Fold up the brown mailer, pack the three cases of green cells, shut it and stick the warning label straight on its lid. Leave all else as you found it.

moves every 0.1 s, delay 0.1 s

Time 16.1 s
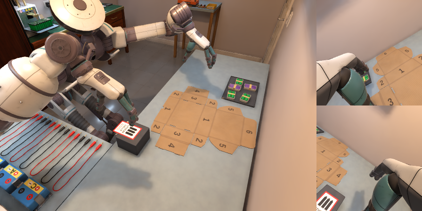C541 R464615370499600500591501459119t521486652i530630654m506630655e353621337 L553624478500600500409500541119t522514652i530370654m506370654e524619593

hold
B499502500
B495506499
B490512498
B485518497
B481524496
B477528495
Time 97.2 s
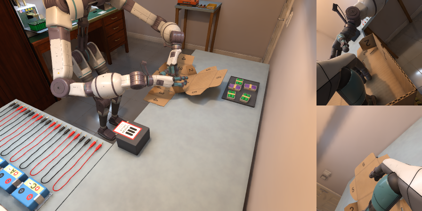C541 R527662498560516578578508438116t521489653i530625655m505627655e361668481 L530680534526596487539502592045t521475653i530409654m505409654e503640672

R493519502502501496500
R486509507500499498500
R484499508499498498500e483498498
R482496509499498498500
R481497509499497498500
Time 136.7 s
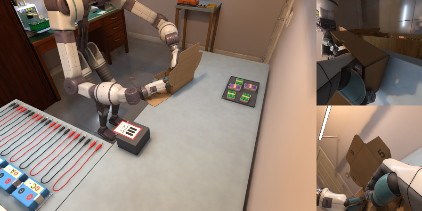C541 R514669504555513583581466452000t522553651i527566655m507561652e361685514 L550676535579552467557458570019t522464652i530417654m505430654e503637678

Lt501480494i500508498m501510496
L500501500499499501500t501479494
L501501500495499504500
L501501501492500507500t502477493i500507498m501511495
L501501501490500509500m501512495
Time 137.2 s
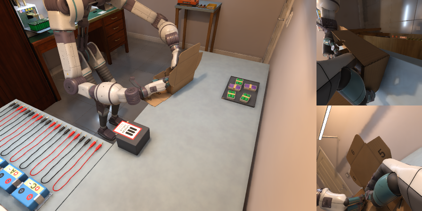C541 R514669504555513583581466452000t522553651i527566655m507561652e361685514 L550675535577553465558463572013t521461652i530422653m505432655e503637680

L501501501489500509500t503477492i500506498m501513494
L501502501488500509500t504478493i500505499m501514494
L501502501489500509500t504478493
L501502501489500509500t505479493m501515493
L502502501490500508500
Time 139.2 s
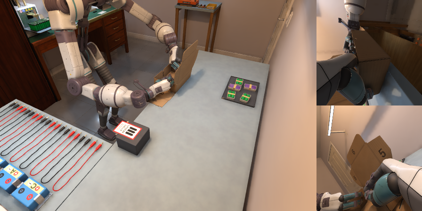C541 R516669507536512592589465470000t523553651i531565655m507561652e371682507 L546676545574558464546496589004t518456652i530431651m503432656e490644695

L498501504499497500500
Lt510482494m504518490
hold
hold
R500500500 L501501500
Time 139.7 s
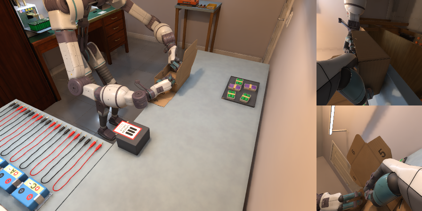C541 R516669507535513593589465471000t524553651i531565655m507561652e372681506 L545676546574557466544496589004t519456652i530431651m501432656e488646695

R500497500t500512495i498488495m499502500 L501504500t510485495i500499500m505516492
R500494500t499494500i499505500m499512502 L501507500t509487496i500498500m505515492
R500492500t498476503i499515500m499526503 L501510500t508488497i500497501
R500492500t498475502i500522500m500521502 L500513500t505490498m504513494
R498490498t499478502i499516500m500515501 L500515501m503513494
R496489496t499485500i499513500m500508500e494497492 L501515501t504490497i500499500
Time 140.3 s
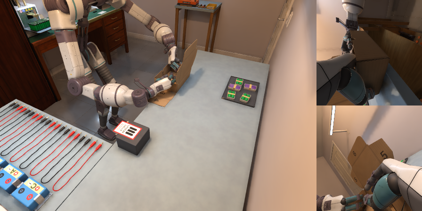C541 R516665507535513593589465471029t522533653i531582655m506584654e371681505 L545678546575557465544496590007t521458653i530428652m505433655e487647695

R493488493t499492500 L501512501t504490497m502512494
R491490490t500498500 L501513501i500499500
R487493482 L501515500
R484495474t500502500 L501516500t501489497m500508498
R482496470 L501517501
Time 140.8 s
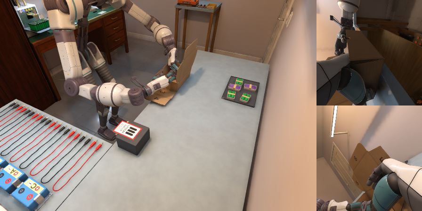C541 R510660501535513593589465471046t521524654i530590655m506590654e366679500 L545680546574558466544497590007t521458653i530427652m506434655e487647695

R483497472 L501519501
R491498482
R498500493 L502516501499500498500
R503501499 L503506501
L503497501
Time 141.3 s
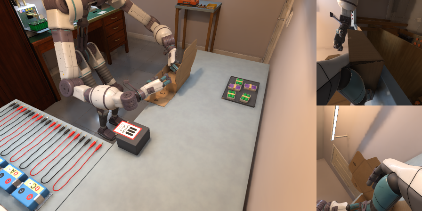C541 R504659492535512593589465471045t521525653i530590655m506590654e363678498 L545681546573559467543496590007t518458652i529428652m505433656e487647694

L502495500
hold
hold
hold
L500500500
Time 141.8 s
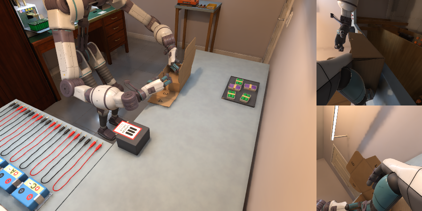C541 R504658492535512593589465471045t521525653i530590655m506590654e364678497 L545679546574558466544496590007t520458653i530427652m505434656e487647695

Lt502488497i500501501m501509496
R500502500
R499502500
hold
hold
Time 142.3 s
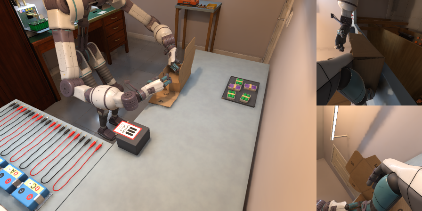C541 R504659492535512593589465471045t521525653i530590655m506590654e363678497 L545679546575557466544496590007t520458653i530428653m506434657e487647695

hold
R500501500 L495501502500505500500
L491501504500510500500
L493501504500508500500
hold
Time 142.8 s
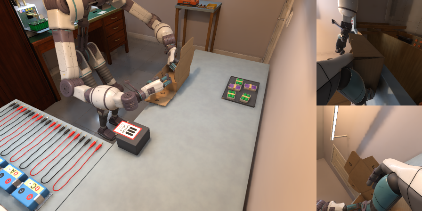C541 R504659492535512593589465471045t521525653i530590655m506590654e363678497 L543679547572557460551496586006t520458653i530428653m506434657e490641698

hold
hold
hold
hold
hold
L499501500
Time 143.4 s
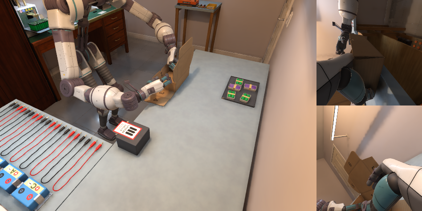C541 R504659492535512593589465471045t521525653i530590655m506590654e363678497 L543679547571558460552496585006t519458653i530428653m506434657e490641698

Lt501489496i500500499
hold
hold
R483502493495501504500 L502499499499499500500t501491498m501507497
R465503487489503508500 L504497498t500497499m500502499
R454504482486504509500 L505495497499498500500t500501500m500499500
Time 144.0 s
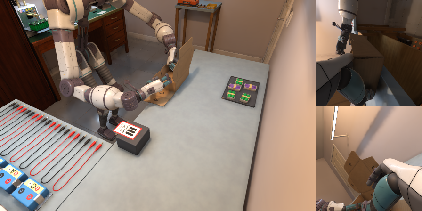C541 R500660490535518592590467472045t521525653i530591655m506590654e355676493 L543679547571558460551496586007t519458652i530428652m506434657e490641698

R454504484486504509500 L505495497500497500500i500499500
R456505484486504509500 L505496498500497500500m500499500
R459505485486503508500e450475478 L505496498t500501500i500498501
R468509490487500501500 L502497498501499502500t500503500i500496501m500497500
R478512495488496494500 L500499497502499504500t501507500i500491501m500491500
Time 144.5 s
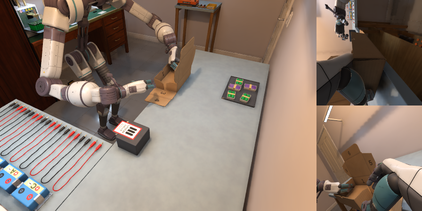C541 R478663482537545581593474473045t521525653i530591655m506590654e330666484 L546677545572558462548497587011t519460653i530426653m506431657e491642696

R484515499488493491500 L499500497502499505500t502511500i500487501m500488497
R486514499488493490500 L499501497502500506500t502511500i500484501m500490497
R486514500488493490500 L499500498502500506500t501511500i500485501m500488498
R485514500488493490500 L499500498502500506500t501510501i500486501m500485500
R485514500487493490500 L499500498502500506500t500511500i500487500m500484500
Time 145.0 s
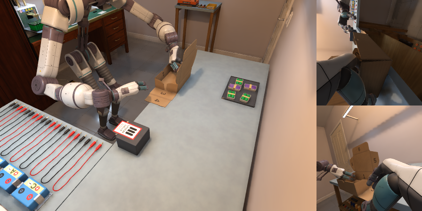C541 R469671481537556574589455490045t521525653i530591655m506590654e327669490 L545677544567566465548498588042t521474653i530407654m506416654e494641693

R484515499488494490500 L499499498502500506500t500512500i500488500m500485500
R485515499488494490500 L499500498503500506500t500512500i500488500m500488500
R485515499488494490500 L499501498503500506500t500512500i500489500m500489500
R485514500487493490500 L499500497502500506500t500507500i500493500
R485515500488494490500 L499501498502500506500t500503500i500498500
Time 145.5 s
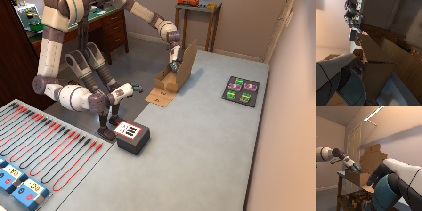C541 R462678480541565564579439511045t521525653i530591655m506590654e325671495 L544677543560574468548499588080t521491653i530388655m505394654e497639690

R490513499492496490500 L499502499i500501500
R496512499496498490500 L500503499i500503500
R499511499498499490500 L500505499i500503500
R500510499498500490500 L500505500i500503500
R500511499498500490500 L500505500i500503500
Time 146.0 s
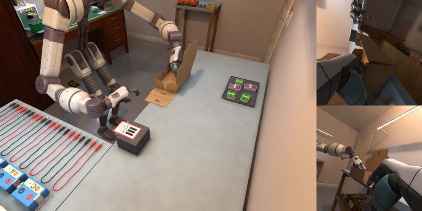C541 R458685480550564559566428522045t521525653i530591655m506590654e326676502 L544679543556577469548500588082t521493653i530389654m505392654e497639689

R500511500498500490500 L500505500
R500511499498501489500 L500505500
R500511499498501489500 L500506500
R500512499498500490500 L500508501
R500512499498500490500 L501509500
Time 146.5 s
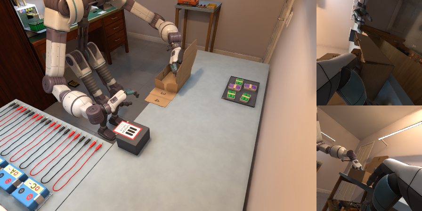C541 R458690479562555556551417524045t521525653i530591655m506590654e331680511 L543680543556576468548501588080t521493653i529392654m505392654e497639689

R501512498498500490500 L501511500
R501511498498500490500 L502512500i503500501
R501507499498500494500 L502512500
Li504499501
R501501499500500500500
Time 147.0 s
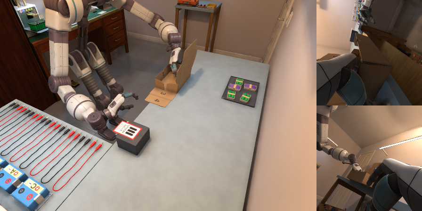C541 R458694479570547554538412527045t521525653i530591655m506590654e335683515 L543681543556576466549503587080t521493653i527393654m505392654e496640690

Li505498501
R503503498 L502511500504499499500
R510516494501499499500 Li506498501
R518530491501499497500
R525533490501499496500 Li507498500
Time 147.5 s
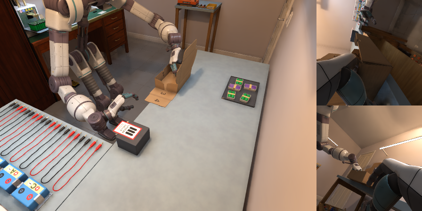C541 R460698478570545555537411527045t521525653i530591655m506590654e341683513 L543681543556576466548503588080t521493653i527392655m505392654e496640690

R529525492501499497500e534500488 L502512499i507498500
R533513494500498499500 Li507498500
R533503497499498501500 Li507498500
R525489498498498502500 Li508498501
R515479499498497503500
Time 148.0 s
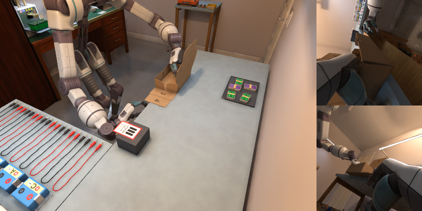C541 R475706475570542557532409527045t521525653i530591655m506590654e357683507 L543681543556576466548504588080t521493653i529392654m505392654e496640690

R507469499496497505500
R504466500494497506500
R502466501492496509500
R503468500490496511500m500501501
R505469501487497512500e487484470
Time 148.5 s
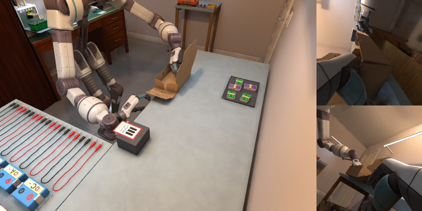C541 R477691475561555557540417538045t521525653i530591655m506590654e352679499 L543681543556576466548504588080t521493653i530392655m505392654e496640690

R507471503486498511500e489483469
R510472505485500510500m500501500 Li507497500
R512473506484501509500
R513474508483502508500m500501499
R514474508483502508500
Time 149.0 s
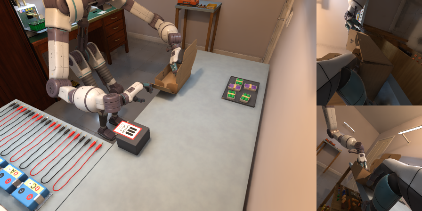C541 R481677477547579539554439558045t521525653i530591655m506591655e348670484 L543681543556576466548504588080t521493653i530392654m505392654e496640690

R515477509483502506500
R517479509482500505500
R519482510482499504500
R520482510481498503500
R520486510481497502500
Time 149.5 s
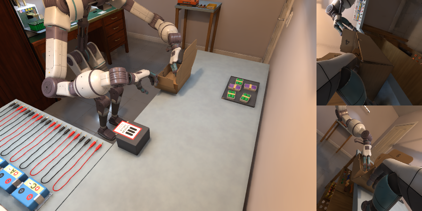C541 R489666481539591511559466573046t521525653i530591655m506591654e355661473 L543681543556576466547504588080t521493653i530392654m505392654e496640690

R519488510481497500500
R518491510482497499500
R517493510483497497500 Li507497501
R518494511484497496500
R519496512486497495500
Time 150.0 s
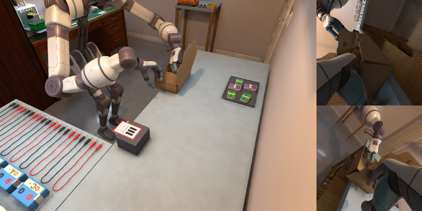C541 R497661485540590483555491583046t521525653i530591655m506591654e364657468 L543681543556576466548504588080t521493653i530392655m505392654e496640690

R521496514489497494500m501500501 Li506497501
R523498516491497493500
R523502517492497491500m500500501
R522507517493497489500e504514516
R520513516493497487500e497517519 Li506496500
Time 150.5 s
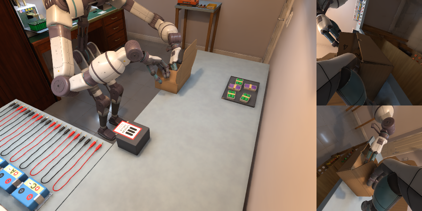C541 R508659492552580470550500587044t521525653i530588655m506591655e371660472 L543680543556576466548504588080t521493653i530393655m505392654e496640690

R520518513493497487500i500505501e493517520
R519523510491498489500i501507501m500500499
R517526506489499491500i501508501
R514526503486500495500i501506500 Li506496499
R511524500483499499500i501504500
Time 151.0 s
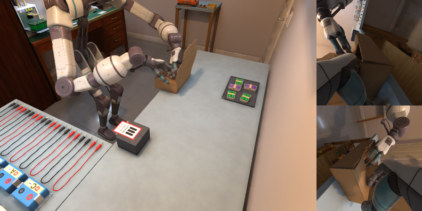C541 R518667498567563460547505588046t521525653i530592655m506591654e369667480 L543680543556576466548504588080t521493653i530392655m505392654e496640690

R510521499482499503500
R509519498482500507500i501500500
R508517499483501509500i500499500 Li506497501
R508515499484501509500i500498500
R505511499490500506500i500498500 Li506498501
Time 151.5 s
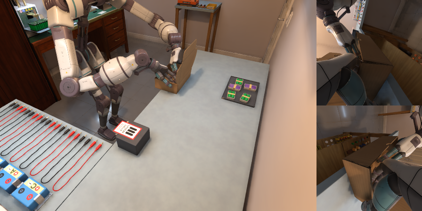C541 R522675497563553443545536582047t521525653i530594654m506591654e377666481 L543681543556576466547504588081t521493653i530391654m505392654e496640690

R503505498i500498500
Ri500498500
Ri500498500
Rt500502500i500500501m500499500
R501502499t500506500i500501500m500495500
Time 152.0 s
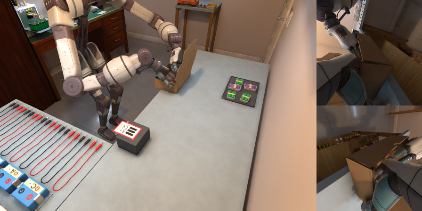C541 R522677497561552440543542580046t521525653i530592655m506591654e379666481 L543681543556576466548504588080t521493653i530392654m505392654e496640690

Re500503503
R500503498t500500499m500495500
R500504498t500499500i500499500m500495500
Li506497501
R500503497m500495500
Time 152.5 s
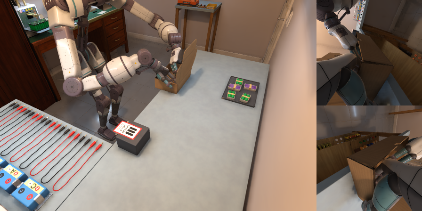C541 R522677497561552440543542580042t521526653i529593655m506583654e378667482 L543681543556576466548504588080t521493653i530392654m505392654e496640690

R500502496i501500500m500495500
R500503496m500495500
R500502496m500495500
R500502496m500495500
R500502496m500495500
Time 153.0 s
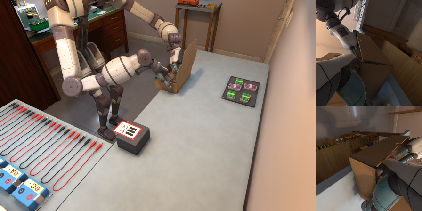C541 R521677496561552440543542580039t521526654i530594655m506576654e377666481 L543680543556576466548504588080t521493653i530392655m505392654e496640690

R500503496t500503500i500499500m499500500
R499502495t501509498i499496499m500499499
R500502495
hold
Rt500502500
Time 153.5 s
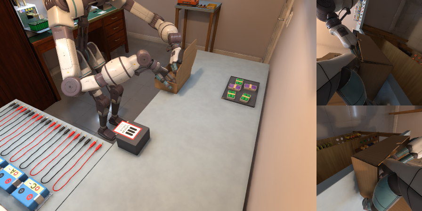C541 R521677495561552440543542580030t522534652i529593654m506577655e376666480 L543680543556576466548504588081t521493653i530392655m505392654e496640690

Li506498500
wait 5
R500503497500501500500 Li505498500
R500503498501501500500
R500503499502500500500
R500503500502500499500
